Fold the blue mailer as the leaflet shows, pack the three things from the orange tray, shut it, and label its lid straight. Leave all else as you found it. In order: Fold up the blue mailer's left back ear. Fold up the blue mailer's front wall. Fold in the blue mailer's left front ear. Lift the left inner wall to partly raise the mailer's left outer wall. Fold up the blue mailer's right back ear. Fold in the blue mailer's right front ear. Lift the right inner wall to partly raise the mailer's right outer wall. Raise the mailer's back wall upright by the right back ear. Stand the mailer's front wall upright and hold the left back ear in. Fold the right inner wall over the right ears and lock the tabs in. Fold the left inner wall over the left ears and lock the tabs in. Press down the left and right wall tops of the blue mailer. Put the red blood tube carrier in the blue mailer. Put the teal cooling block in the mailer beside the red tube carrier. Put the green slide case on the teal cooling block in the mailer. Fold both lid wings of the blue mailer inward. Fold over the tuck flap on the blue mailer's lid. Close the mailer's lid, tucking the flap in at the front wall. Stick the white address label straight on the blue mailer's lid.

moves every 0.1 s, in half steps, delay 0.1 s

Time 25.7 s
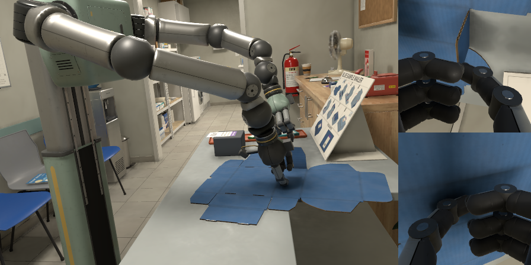C512 R553588480533591524528466590000t500501645i523511609m500511608r477511608e462494446 L567569518521591463545524586000t500500645i523489608m500489608r477489608e522479608

R493474499t500480507 L407502533499458518500
R478464505500502504500 L390502542500450520500e490510543
R459460515502500506500 L386500539500448520500
R438472524504500509500t500509497e483486470 L387502530501448519500
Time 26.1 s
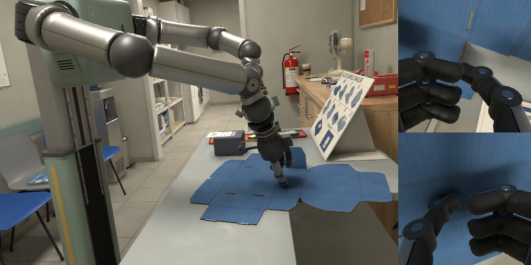C512 R552584480531592524529467590008t500485651i523511609m500511608r477511608e461492443 L552570524520593468520528594000t500500645i523489608m500489608r477489608e520481616

R425492527505500511500t500514495e482496473 L389510521501450519500
R431508527505500511500t500515495 L394516506503450518500
R446518521504500509500t500511496 L396522494503450518500
R468524511 L397526483505452517500e508518436
